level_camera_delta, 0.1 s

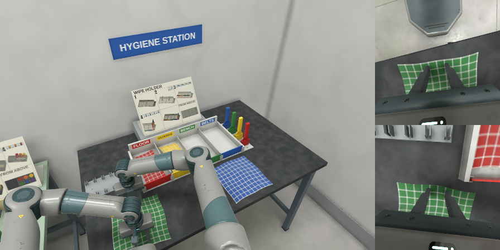R -308 974 645, 0 100 0, 93 0 36, 46. L -235 974 452, 0 100 0, -93 0 -36, 47. Base. Camera 982, -2 60 80, 100 4 0

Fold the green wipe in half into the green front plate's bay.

R500502500500500500499 L500503500500500500500 B500500500
